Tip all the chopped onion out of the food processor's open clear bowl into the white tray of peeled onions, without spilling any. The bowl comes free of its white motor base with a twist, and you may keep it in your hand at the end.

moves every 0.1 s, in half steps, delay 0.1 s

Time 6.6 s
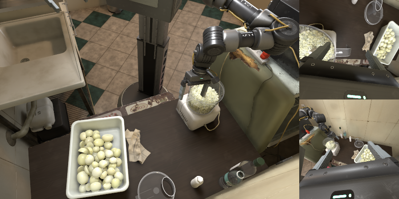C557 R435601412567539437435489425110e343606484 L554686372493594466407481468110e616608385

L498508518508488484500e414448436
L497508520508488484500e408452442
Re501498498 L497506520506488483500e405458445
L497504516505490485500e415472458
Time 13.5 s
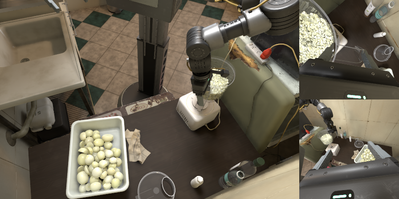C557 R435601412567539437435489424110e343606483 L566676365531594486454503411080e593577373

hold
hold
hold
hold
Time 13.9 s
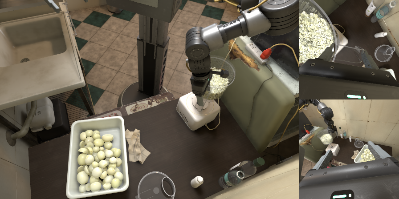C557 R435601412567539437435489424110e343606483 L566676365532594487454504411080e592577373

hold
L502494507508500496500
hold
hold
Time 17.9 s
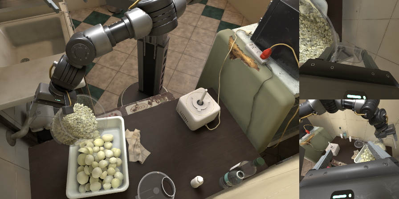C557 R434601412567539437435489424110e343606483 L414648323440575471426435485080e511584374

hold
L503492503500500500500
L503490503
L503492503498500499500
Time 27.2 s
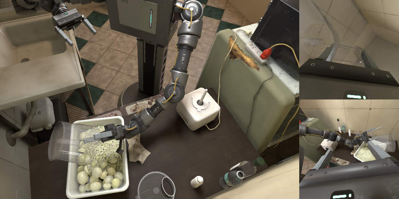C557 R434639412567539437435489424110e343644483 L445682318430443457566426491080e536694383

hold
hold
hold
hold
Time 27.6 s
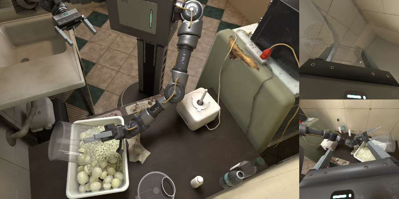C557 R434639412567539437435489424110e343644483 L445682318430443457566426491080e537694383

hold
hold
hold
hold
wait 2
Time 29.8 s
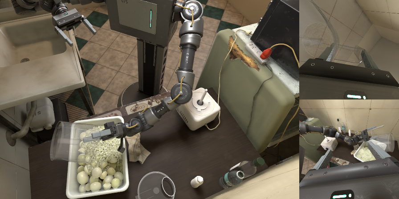C557 R434639412567539437435489424110e343644483 L444677318422455456554417489080e551680373

L502462511504504465500
L502466511504504465500
L505474510503506467500
L507482511503506467500
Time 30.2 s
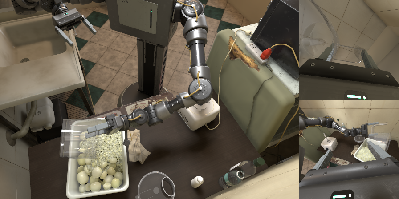C557 R434639412567539437435489424110e343644483 L445671319413477457532406486080e562666367

L511488512501504466500
L510494514502502465500e527422490
L511500517502502465500e522418493
L510504518501504466500e510428495
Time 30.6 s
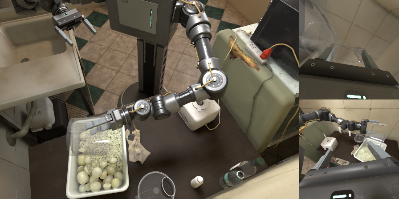C557 R435639412567539437435489424110e343644483 L447669322409505459502402483080e570645364

L513506517502504465500e508434496
L514504515502504465500e500436500
Re500498500 L515508518502504465500e497440501
L515504518502504465500e487436502
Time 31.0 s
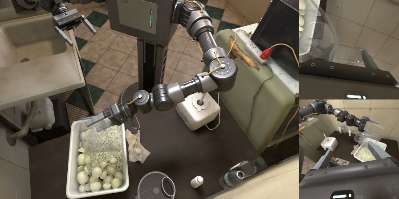C557 R435639412567539437435489424110e343644483 L450672326413530462475405482080e571631364

L515502518502502465500e478432503
L516510520502502465500e475442504
L516508520500504464500e468442506
L517510519500504464500e461442508
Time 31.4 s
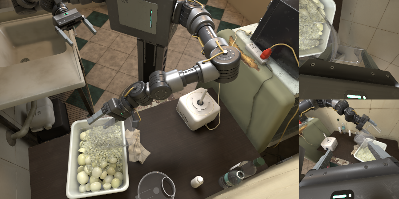C557 R434638412567539437435489424110e343643483 L453673330423553465450415481080e566617364

L517512517500504464500e457450508
L517512517500502464500e452454509
L517514517501502462500
L516516516501504462500
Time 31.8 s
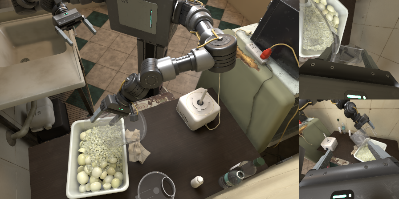C557 R435639412567539437435489424110e343643483 L458676333440572466429432483080e557607367

L516516516500504464500
L516516514500504464500
L517514512499504461500
L515512512499504461500
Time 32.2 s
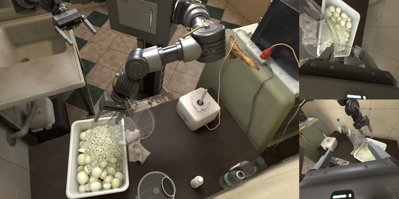C557 R434639412567539437435489424110e343643483 L461680336458584467414451484080e548602369

L513512511499502461500
L512510508499502461500
L513506507498504463500
L511504506499504468500
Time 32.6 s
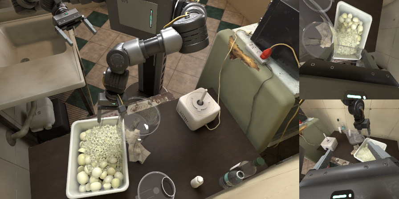C557 R434639412567539437435489425110e343643483 L464683338485593467403480487080e529596374

L509502505497502471500
L508500503497502478500
L506498502500500483500
L502498501500500489500
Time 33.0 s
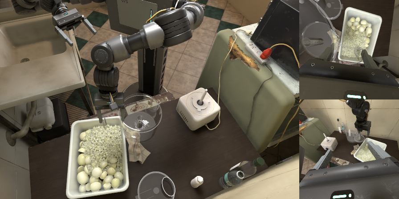C557 R434639412567539437435489424110e343643483 L466683338501594466401498489080e519596378

L501498503
L502498501499500496500
hold
hold
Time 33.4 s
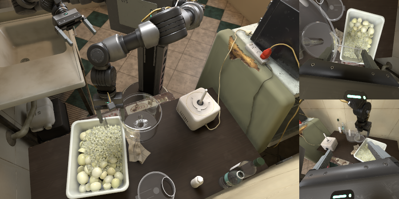C557 R435639412567539437435489424110e343643483 L466683338505594466401501489080e517596379

hold
hold
L502498501
L503498499499500496500
hold
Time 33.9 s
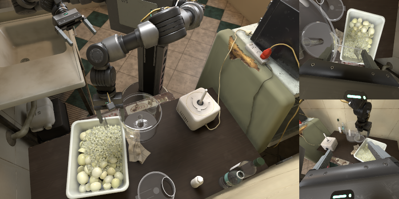C557 R435639412567539437435489424110e343643483 L466683338505594466401501489080e517596379

hold
L501498503501500498500
hold
hold
hold
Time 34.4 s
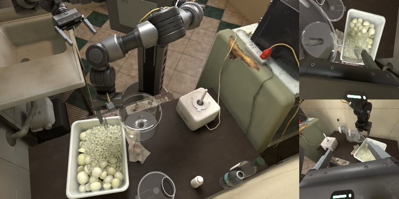C557 R434639412567539437435489424110e343643483 L466684338505594466401502489080e517596379

hold
hold
hold
hold
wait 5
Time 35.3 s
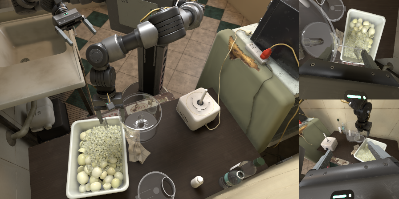C557 R434639412567539437435489424110e343643483 L466684338505594466401502489080e517596379

hold
hold
hold
hold
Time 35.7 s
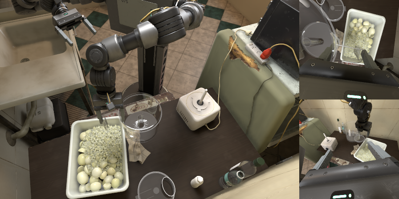C557 R434639412567539437435489424110e343643483 L466684338505594466401502489080e517596379

done
